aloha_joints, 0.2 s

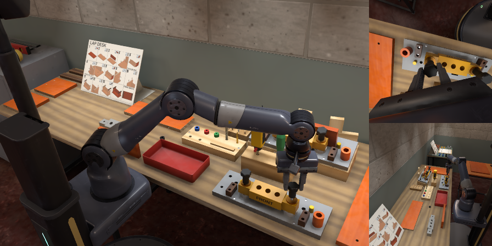R joints 68 59 37 0 84 -99, 291 -585 136, -1 0 -100, -51 86 1, 34. Torso joints 440. Base. Camera -489 -814 899, 65 53 -55, 58 -81 -9
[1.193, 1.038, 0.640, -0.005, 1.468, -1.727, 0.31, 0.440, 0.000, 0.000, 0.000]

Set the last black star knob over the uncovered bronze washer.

[1.192, 1.042, 0.649, -0.005, 1.454, -1.727, 0.24, 0.440, 0.000, 0.000, 0.000]
